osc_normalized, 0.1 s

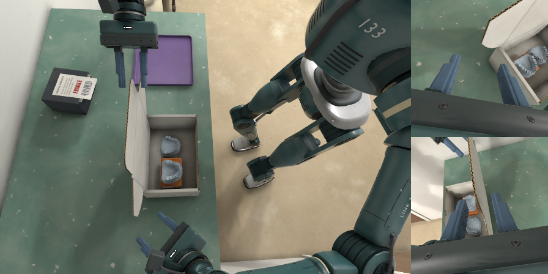R 576 -19 280, 19 82 -54, 97 -23 1, 35. L 610 284 160, 44 -63 -65, -82 -58 1, 54. Base. Camera 544 308 744, -17 -33 -93, -96 28 8

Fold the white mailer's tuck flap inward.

[0.000, 0.000, 0.000, 0.000, 0.000, 0.000, 1.00, 0.000, 0.000, 0.000, 0.000, 0.000, 0.000, 0.01, 0.000, 0.000, 0.000]
